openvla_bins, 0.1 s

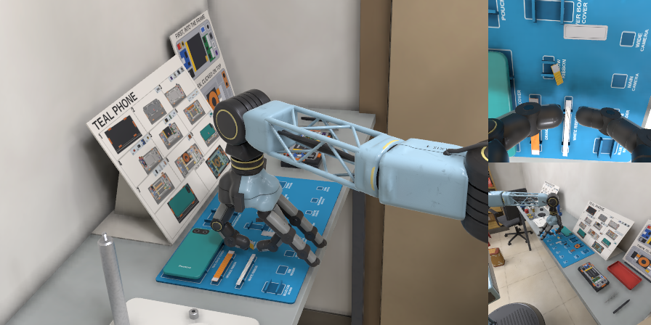R 18 165 1266, 6 88 47, 95 9 -31, 13, tips 0 -19 158, 30 125 157, 0 17 160, -30 125 157. Camera 759, -7 -88 -46

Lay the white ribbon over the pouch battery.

128 131 129 128 128 128 22 128 128 128 128 128 128 128 128 128 128 128 128
